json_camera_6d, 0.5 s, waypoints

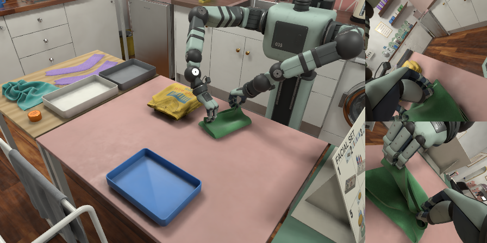R 122 -14 1184, 6 84 53, 62 39 -68, 3, tips 14 29 106, 19 43 106, 4 45 107, -11 38 102. L 238 -69 1225, -5 76 65, 63 53 -57, 0, tips 14 -37 103, 17 -50 105, 3 -47 105, -10 -43 102. Base. Camera 1534, 0 -81 -59
{"right": {"position": [0.122, -0.014, 1.184], "rotation": [0.780, -0.374, 0.501, 0.623, 0.386, -0.681], "gripper": 0.003, "thumb": [0.014, 0.029, 0.106], "index": [0.019, 0.043, 0.106], "middle": [0.004, 0.045, 0.107], "ring": [-0.011, 0.038, 0.102]}, "left": {"position": [0.238, -0.069, 1.225], "rotation": [0.775, -0.380, 0.505, 0.630, 0.532, -0.566], "gripper": 0.000, "thumb": [0.014, -0.037, 0.103], "index": [0.017, -0.050, 0.105], "middle": [0.003, -0.047, 0.105], "ring": [-0.010, -0.043, 0.102]}, "base": [0.000, 0.000, 0.000]}

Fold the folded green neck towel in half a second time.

{"right": {"position": [0.132, -0.024, 1.160], "rotation": [0.780, -0.376, 0.500, 0.625, 0.450, -0.638], "gripper": 0.000, "thumb": [0.014, 0.053, 0.097], "index": [0.016, 0.031, 0.102], "middle": [0.004, 0.036, 0.103], "ring": [-0.011, 0.038, 0.102]}, "left": {"position": [0.243, -0.069, 1.218], "rotation": [0.776, -0.380, 0.504, 0.626, 0.570, -0.533], "gripper": 0.000, "thumb": [0.014, -0.047, 0.098], "index": [0.017, -0.040, 0.101], "middle": [0.003, -0.044, 0.103], "ring": [-0.010, -0.043, 0.102]}, "base": [0.000, 0.000, 0.000]}
